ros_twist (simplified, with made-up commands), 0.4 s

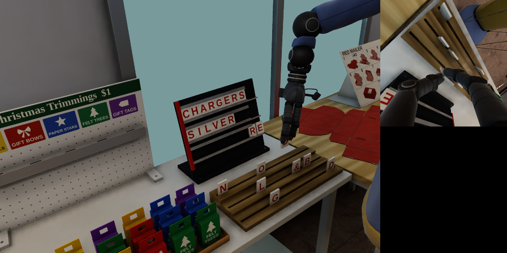R 564 -343 127, -3 30 -95, -60 76 26, 22, tips 0 -9 175, 15 8 177, -15 62 178. Camera 78 490 627, 69 -58 -43, -67 -74 -9

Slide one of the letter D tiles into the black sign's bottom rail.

twist: {linear: {x: 0.137, y: -0.197, z: -0.006}, angular: {x: 0.18, y: 0.18, z: -0.06}}
gripper: {position: 0.007}
thumb: {thumb_x: 0.000, thumb_y: 0.000, thumb_z: 0.000}
index: {index_x: 0.000, index_y: 0.000, index_z: 0.000}
middle: {middle_x: 0.000, middle_y: 0.000, middle_z: 0.000}
